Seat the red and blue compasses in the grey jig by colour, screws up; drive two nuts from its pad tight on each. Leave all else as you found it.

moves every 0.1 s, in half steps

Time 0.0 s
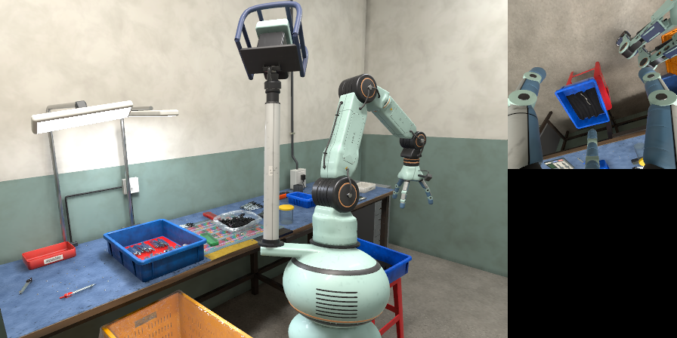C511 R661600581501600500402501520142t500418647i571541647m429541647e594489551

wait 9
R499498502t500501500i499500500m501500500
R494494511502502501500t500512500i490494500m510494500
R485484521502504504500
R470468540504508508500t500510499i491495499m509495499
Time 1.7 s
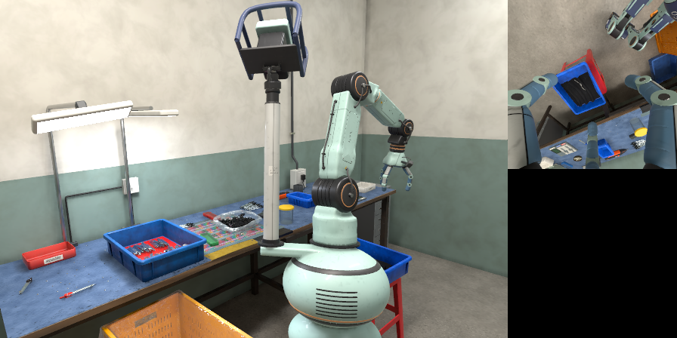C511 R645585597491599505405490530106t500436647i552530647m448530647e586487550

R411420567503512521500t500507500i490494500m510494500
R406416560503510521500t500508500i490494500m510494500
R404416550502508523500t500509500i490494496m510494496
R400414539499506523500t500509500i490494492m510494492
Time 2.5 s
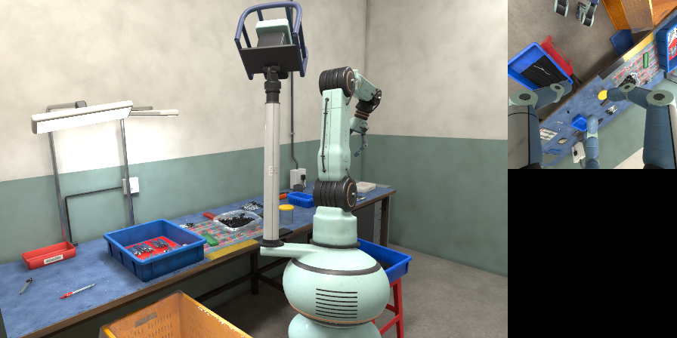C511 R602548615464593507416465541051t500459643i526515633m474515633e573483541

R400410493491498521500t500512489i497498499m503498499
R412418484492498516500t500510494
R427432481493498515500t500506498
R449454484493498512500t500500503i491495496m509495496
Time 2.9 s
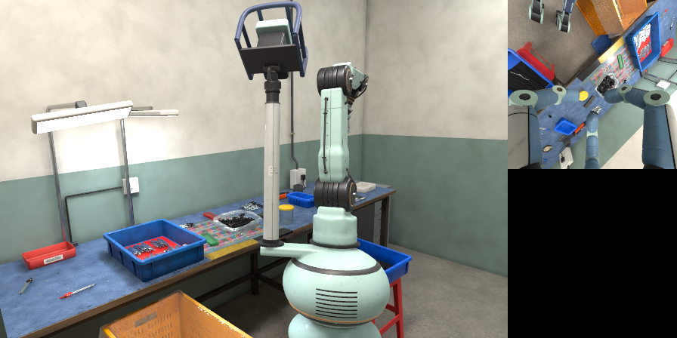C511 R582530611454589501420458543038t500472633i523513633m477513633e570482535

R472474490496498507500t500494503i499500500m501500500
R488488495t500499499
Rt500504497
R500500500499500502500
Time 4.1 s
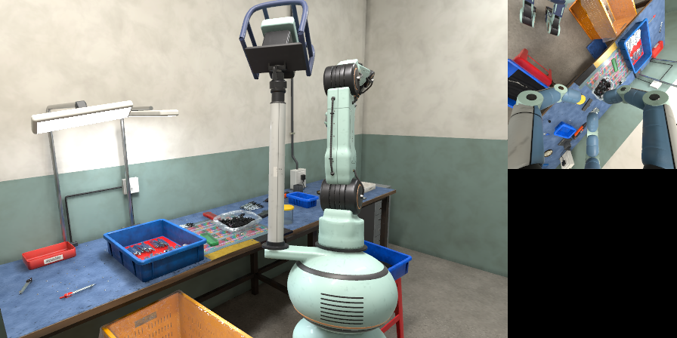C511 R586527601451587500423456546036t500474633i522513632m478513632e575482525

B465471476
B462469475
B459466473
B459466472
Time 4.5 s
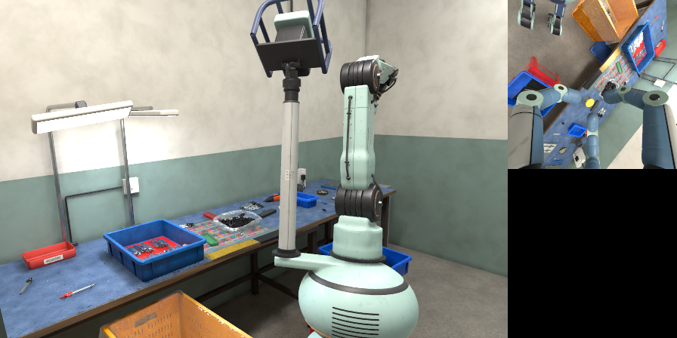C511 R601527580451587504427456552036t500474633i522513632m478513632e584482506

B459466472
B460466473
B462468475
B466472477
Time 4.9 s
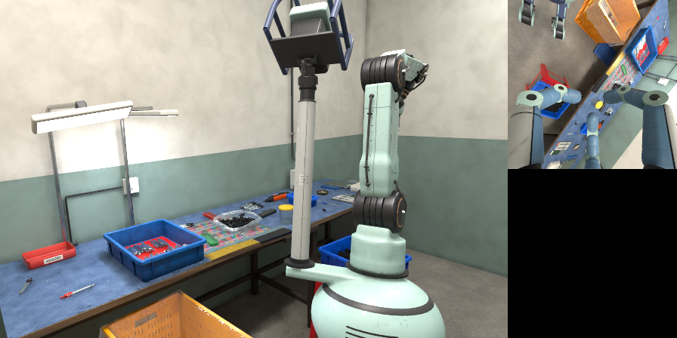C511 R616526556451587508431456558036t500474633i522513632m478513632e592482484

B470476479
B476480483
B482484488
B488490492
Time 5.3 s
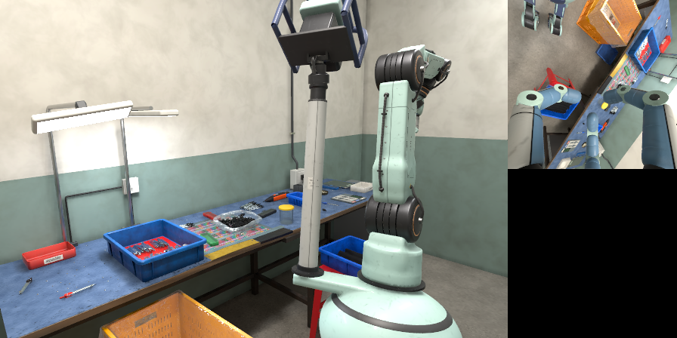C511 R623526541452587511434456561036t500474633i522513632m478513632e596482470

B494495496
B496500499
B493502499
B487503498
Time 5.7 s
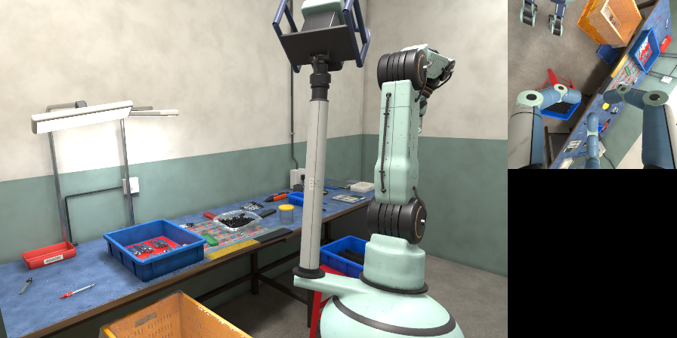C511 R624527539452587511435456562036t500474633i522513632m478513632e596482468

B480505496
B473506495
B467508494
B462509494
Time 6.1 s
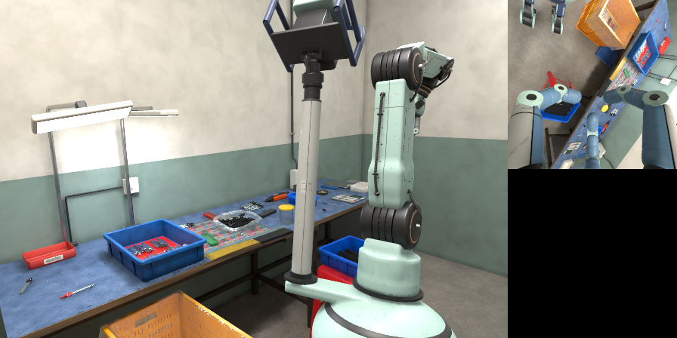C511 R617527530452587512436456563036t500474633i522513632m478513632e589482459

B457510493
B452511492
B448512491
B444514490
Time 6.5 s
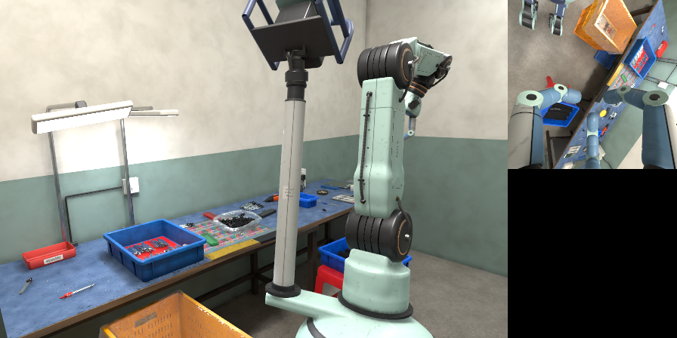C511 R605527513452587513437456564036t500474633i522513632m478513632e575482443

B440515489
B437516489
B435516489
B432517488
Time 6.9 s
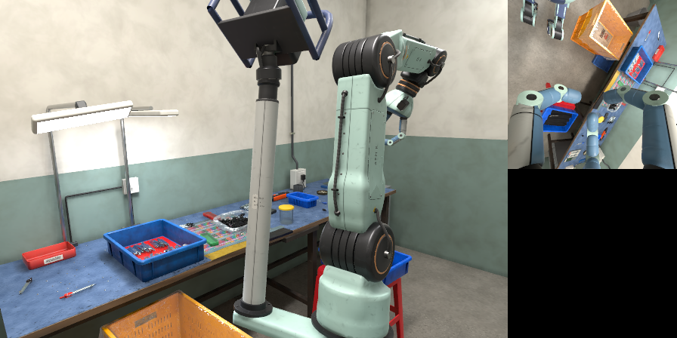C511 R588527491453587514440456566036t500474633i522513632m478513632e556482422

B430517487
B429517487
B430517488
B431517488
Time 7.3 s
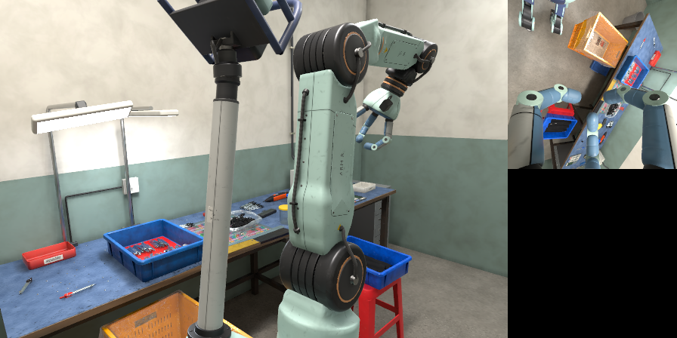C511 R568527467453587516442456569036t500474633i522513632m478513632e533482400

B432517488
B433517488
B434516489
B436515489
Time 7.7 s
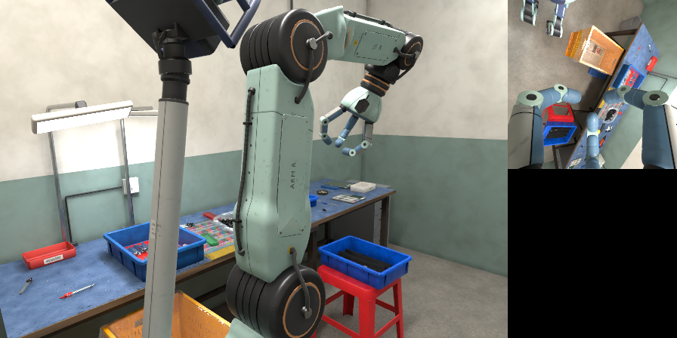C511 R548527445454587518445456571036t500474633i522513632m478513632e510482379

B440515489
B443514490
B447513491
B451512492
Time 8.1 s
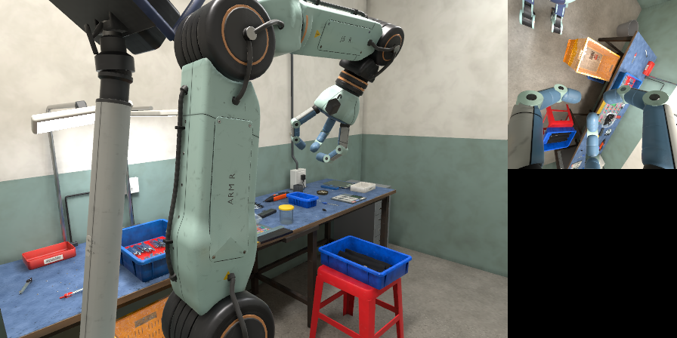C511 R530526426455587520447456572036t500474633i522513632m478513632e490482361

B456511492
B460509493
B466508494
B472507495
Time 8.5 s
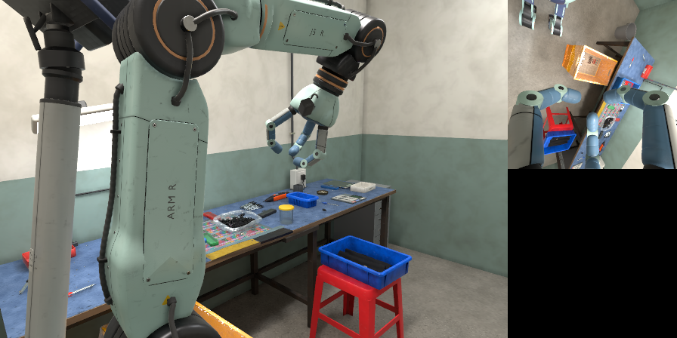C511 R517526414455587521448456574036t500474633i522513632m478513632e476482350

B478505496
B484504497
B490502498
B495501500
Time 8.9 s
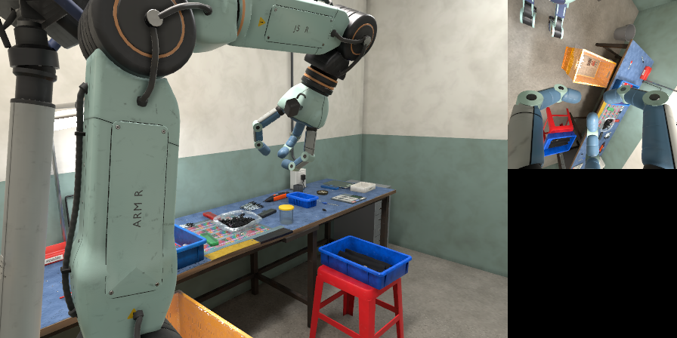C511 R512526409455587521449456574036t500474633i522513632m478513632e470482345

B497503503
B494508507
B490514512
B485520517
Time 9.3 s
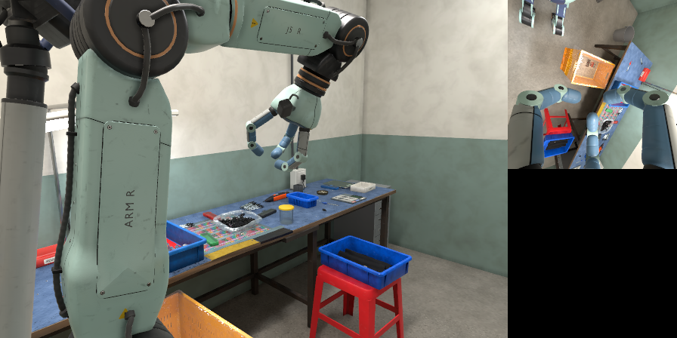C511 R507527410455587520448456573036t500474633i522513632m478513632e466482345

B481525521
B477529525
B475531528
B473533530
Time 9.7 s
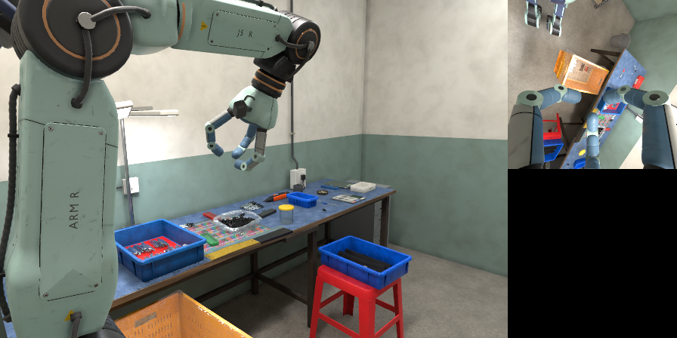C511 R486527412453587516442456569036t500474633i522513632m478513632e451482345

B473534531
B472535532
B473534531
B475532529
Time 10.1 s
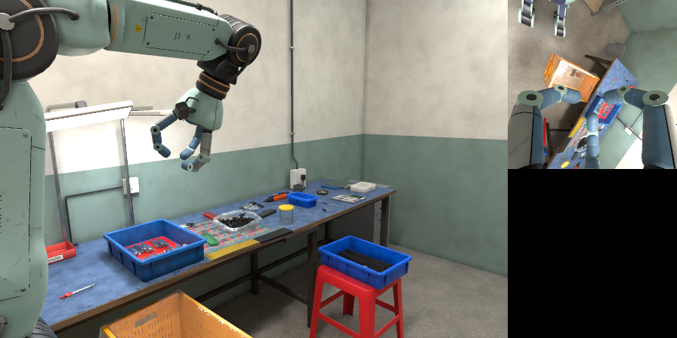C511 R460527413452587512436456563036t500474633i522513632m478513632e431482343

B477529526
B480525523
B484520518
B488515513
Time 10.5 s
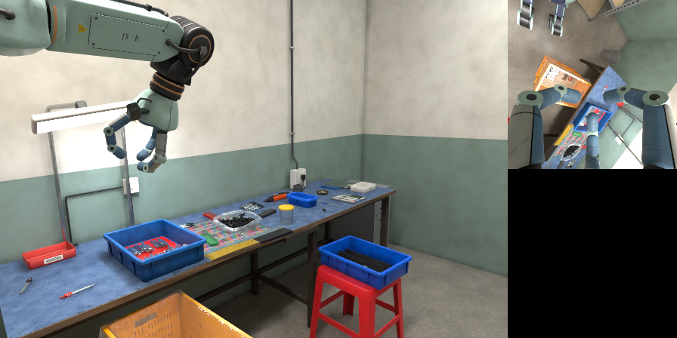C511 R441526412452587509432456559036t500474633i522513632m478513632e417482340

B492510509
B497505504
B502504502
B505508503
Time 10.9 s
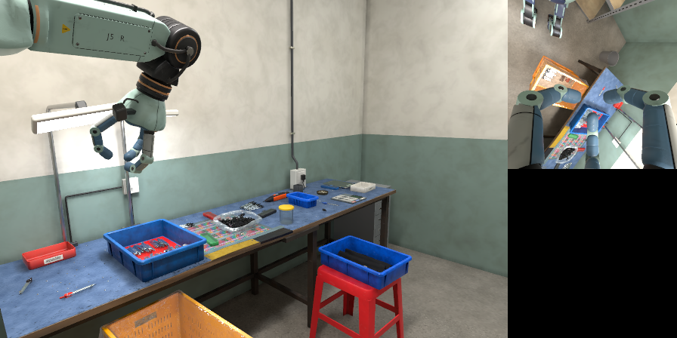C511 R436526412451587508431456557036t500474633i522513632m478513632e413482339

B508515505
B511522508
B513527510
B516531511
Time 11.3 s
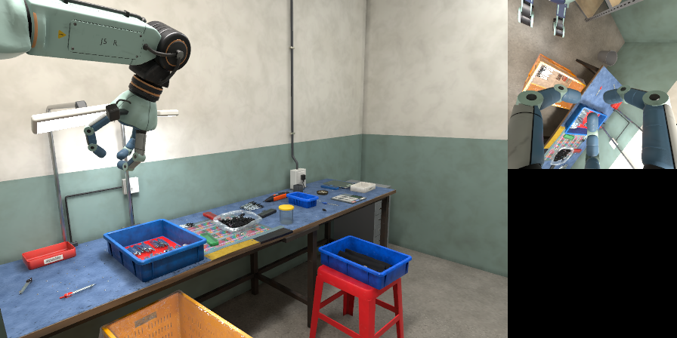C511 R428526420451587507430456556036t500474633i522513632m478513632e407482347

B517533512
B517534513
B517534513
B516532512
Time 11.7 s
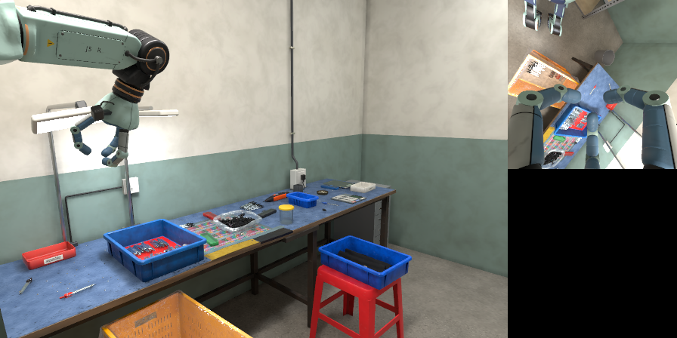C511 R414527433451587505427456553036t500474633i522513632m478513632e396482359

B515530511
B513525509
B511520507
B508515506
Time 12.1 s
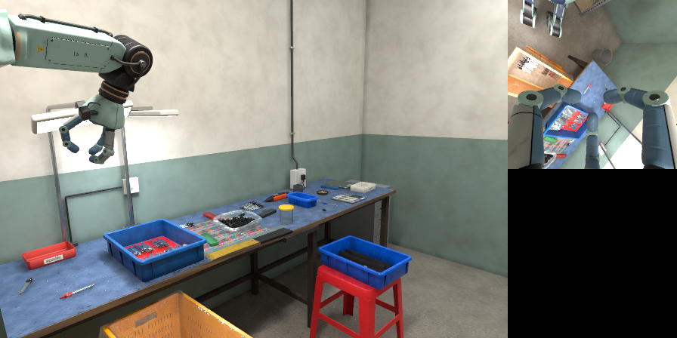C511 R403527443451587503426456551036t500474633i522513632m478513632e387482368

B504508503
hold
hold
hold
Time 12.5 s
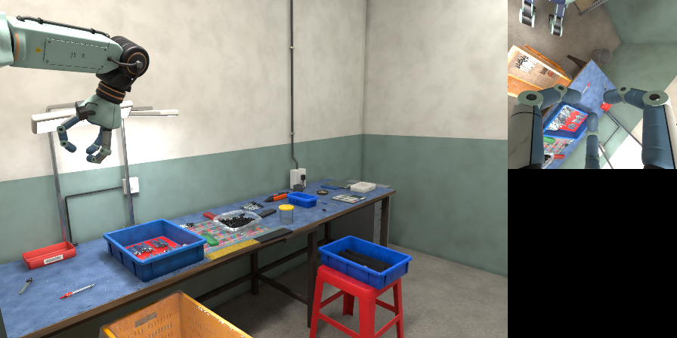C511 R401526444451587503426456551036t500474633i522513632m478513632e385482370

hold
hold
hold
hold
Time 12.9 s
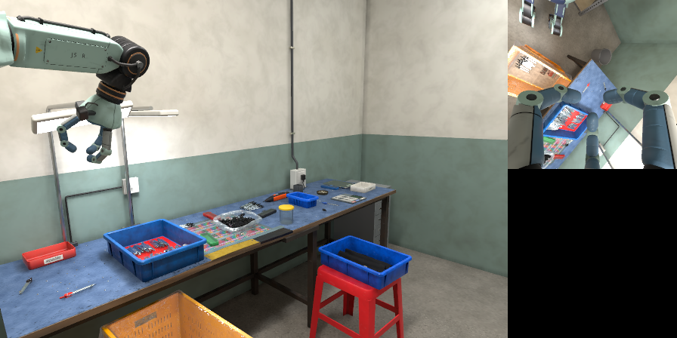C511 R401527444451587503426456551036t500474633i522513632m478513632e385482370

R502506507498502499500
R505516519497502497500
R509532539493504496500
R511548556489508494500
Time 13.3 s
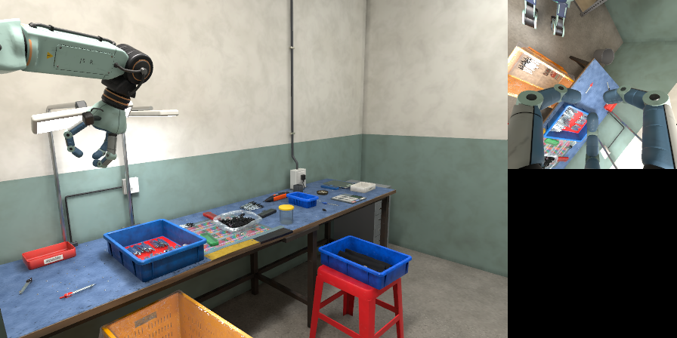C511 R403532450453588501426460554036t500474633i522513632m478513632e388482374

R510568576488510490500
R506580588487510487500
R497592591486510486500
R490594590489510485500
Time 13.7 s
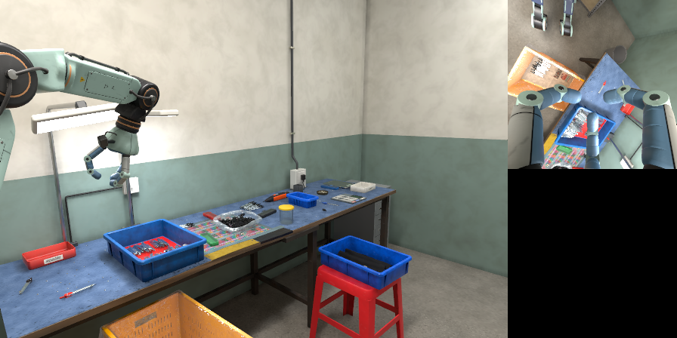C511 R403550469461592494427473563036t500474633i522513632m478513632e395487390

R482594588493508484500
R474596585493508484500
R466596579494508485500
R460600576496506483500
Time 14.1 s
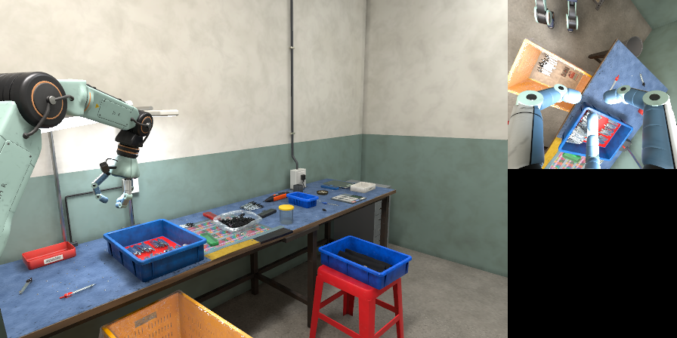C511 R397571487472595490428486568036t500474633i522513632m478513632e396496408

R456596570498504483500
R448598566500504484500
R442600561501504486500
R437598557503504487500
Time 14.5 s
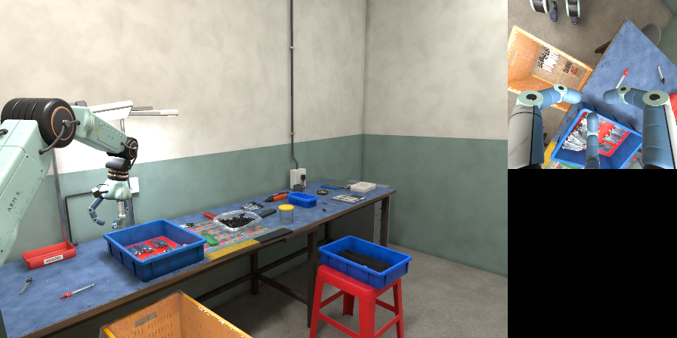C511 R386592501482598489429495570036t500474633i522513632m478513632e392507422

R431600552503502487500
R427598548503502487500
R423598543505500488500
R421596536506500489500
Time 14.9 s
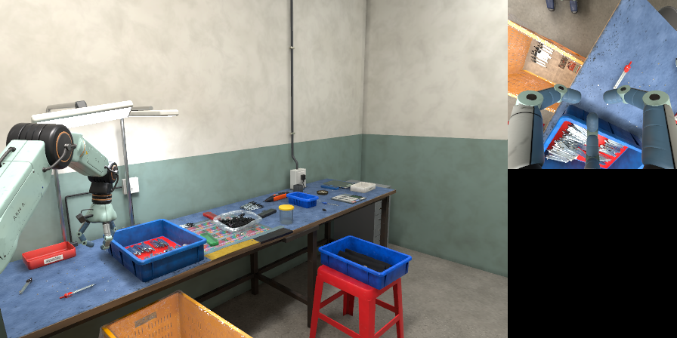C511 R370614511491599491429500571036t500474633i522513632m478513632e383520435

R419592529508500491500
R418588523509498492500
R421584518508498494500
R423580512508498494500
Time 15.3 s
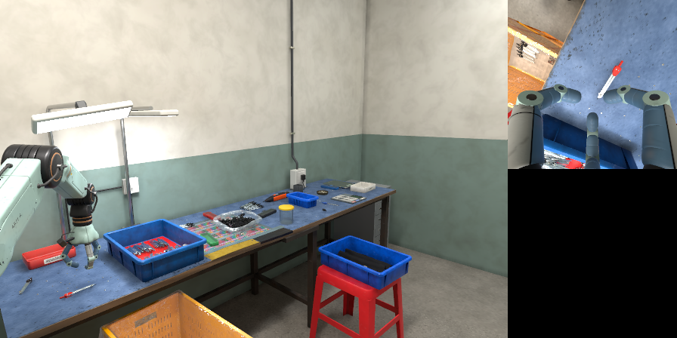C511 R352633516497600495428501570036t500474633i522513632m478513632e373532441

R430570507508498494500
R438560503508498496500
R456542500
R476524501
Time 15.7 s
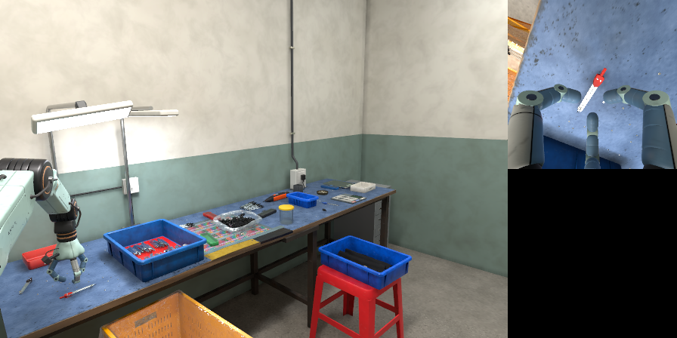C511 R341644516500600499428500569036t500474633i522513632m478513632e365540444

R489510501
R497502500
hold
hold
hold
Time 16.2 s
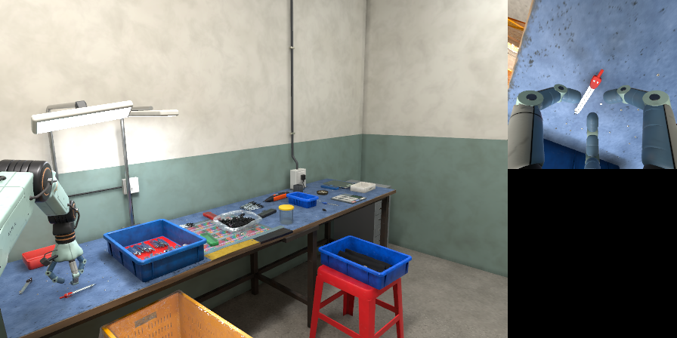C511 R340645516500600500428500569036t500474633i522513632m478513632e364541444

hold
hold
R495520496501498498500
R489538491
R486546491500498500500
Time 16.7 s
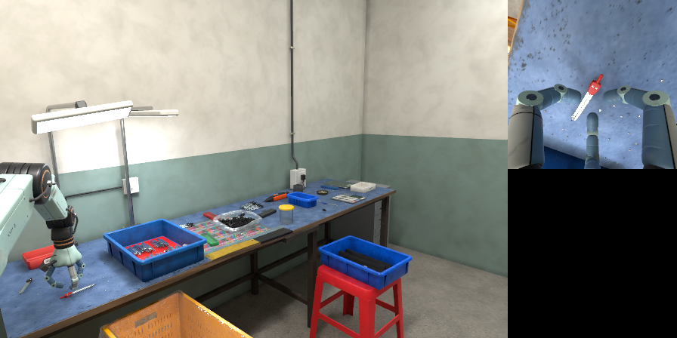C511 R339651515500600500427500568036t500474633i522513632m478513632e363543444

R491544492500496500500
R497536497
R498528499
R500514500
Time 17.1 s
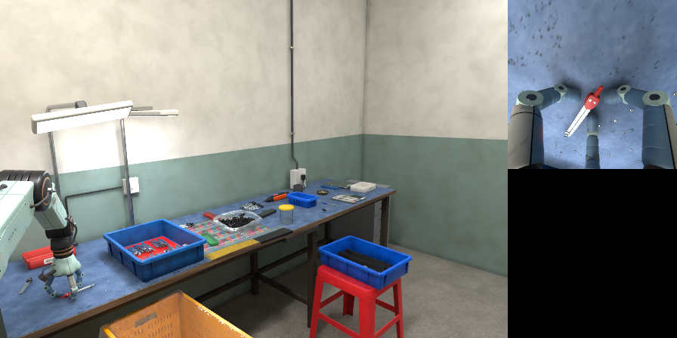C511 R338657515500600500426500567035t500474633i522513632m478513632e362548446

R500504500
R500504500
hold
Rt500506500i496497501m504498501
hold
Rm504498500
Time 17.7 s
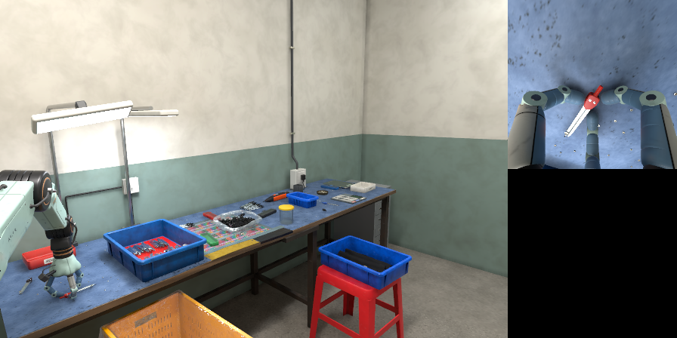C511 R338657515500600500426500567027t500479633i519511632m481511632e362548446

Rt500503500i496498500m504497500
Rt500503500i496498500m504497500
Ri496498500
Rt500498500i500500501m504498500
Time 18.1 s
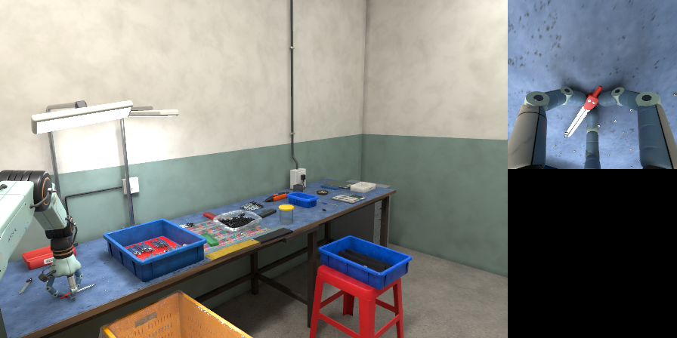C511 R338657515500600500426500567020t500481633i515509632m485509632e362548446

Ri501500500m504498500
Rm504498500
Rm504497500
Rm499500500
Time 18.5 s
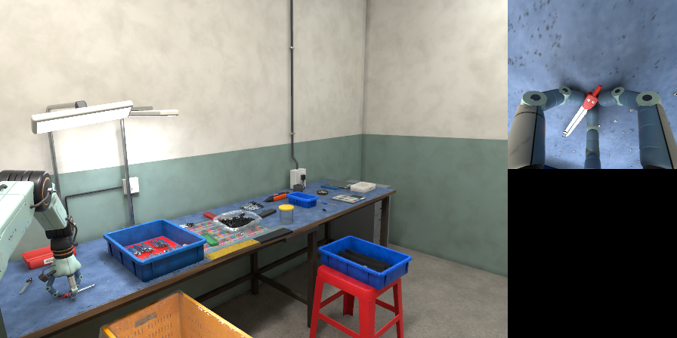C511 R338658515500600500426500567018t500479632i516509632m489507632e362548446

Rt500503499i497498499m501499499
Rt500505498i495497497m503498497
Rm503498498
Ri496497498
R500502500t500503499i497497499m502498499
R500500500
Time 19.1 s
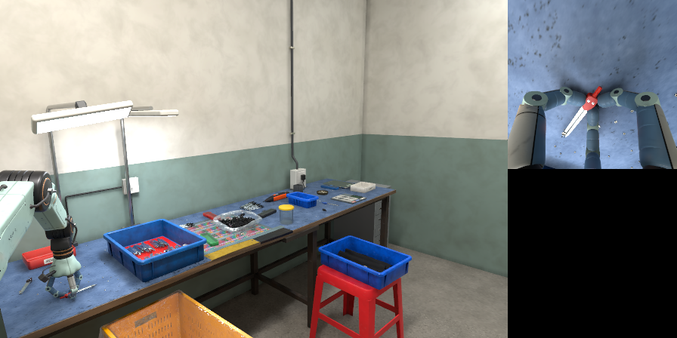C511 R338658515500600500426500567015t500481631i514509631m490507631e362548446

R500488500
R503470500
R515444494502496501500
R534428487504488501500
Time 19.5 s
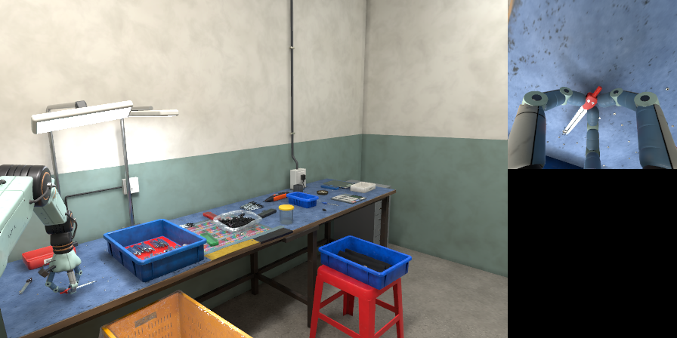C511 R339651514500600501425499566015t500481632i514509632m490507631e363542444

R564432473503480500500
R588446456500472500500
R600462442498466499500
R599476434498466499500
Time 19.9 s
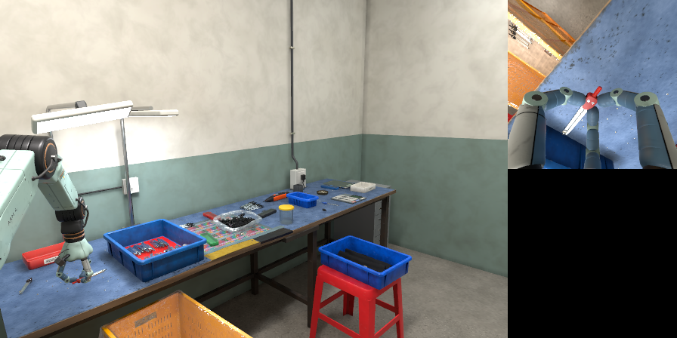C511 R356639506500600503414498550015t500481632i514509632m490507631e373524437

R588484430496468499500
R574488432496472499500
R550494448497480497500
R531496466497488497500
